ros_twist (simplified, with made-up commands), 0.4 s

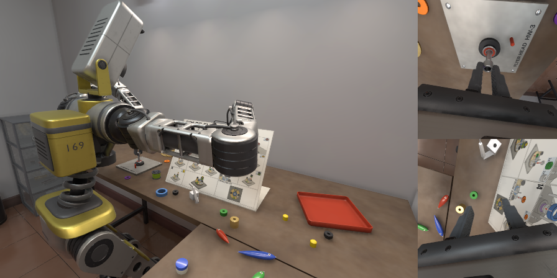R 298 -357 147, -10 14 -98, 83 56 0, 54. L 301 196 81, 4 34 -94, -99 10 0, 17. Base. Camera -273 -723 453, 75 60 -28, 63 -78 1

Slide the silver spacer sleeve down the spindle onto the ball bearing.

right_twist: {linear: {x: 0.000, y: 0.000, z: 0.000}, angular: {x: 0.00, y: 0.00, z: 0.00}}
right_gripper: {position: 0.054}
left_twist: {linear: {x: 0.000, y: 0.000, z: -0.071}, angular: {x: 0.00, y: 0.00, z: 0.00}}
left_gripper: {position: 0.000}
cmd_vel: {linear: {x: 0.000, y: 0.000}, angular: {z: 0.000}}
